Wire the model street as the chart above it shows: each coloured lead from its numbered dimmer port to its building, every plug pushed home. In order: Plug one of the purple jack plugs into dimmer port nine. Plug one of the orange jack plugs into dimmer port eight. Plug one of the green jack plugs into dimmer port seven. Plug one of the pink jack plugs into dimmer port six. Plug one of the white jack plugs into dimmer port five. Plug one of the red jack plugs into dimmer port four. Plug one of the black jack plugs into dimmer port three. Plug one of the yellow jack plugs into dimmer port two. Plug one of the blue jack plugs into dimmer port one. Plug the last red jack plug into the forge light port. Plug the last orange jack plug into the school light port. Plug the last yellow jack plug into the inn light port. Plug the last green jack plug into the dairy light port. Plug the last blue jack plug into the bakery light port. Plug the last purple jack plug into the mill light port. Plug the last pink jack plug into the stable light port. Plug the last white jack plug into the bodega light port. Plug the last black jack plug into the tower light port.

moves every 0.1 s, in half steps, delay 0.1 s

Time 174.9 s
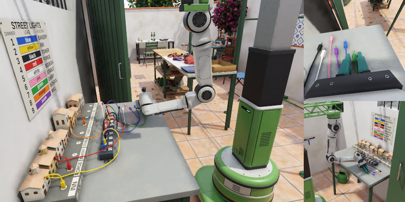C522 R479640552481557580597500524024e572594495

R499510504
hold
R500500500
hold
hold
hold
R500498500500500500476
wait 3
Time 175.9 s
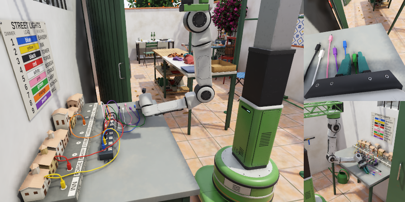C522 R479641553481557580597500524022e571594495

hold
hold
hold
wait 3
R502468489495504507500
R504436477490508514500
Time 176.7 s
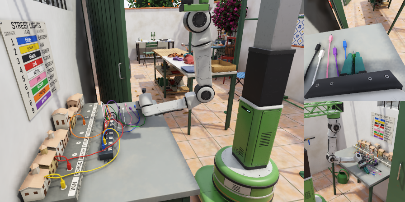C522 R479641553481558579597500523011e572594495

R508416464482514525500
R509412456475518532500
R505412444470522537500
R503420433466522538500
R497430419466522538500
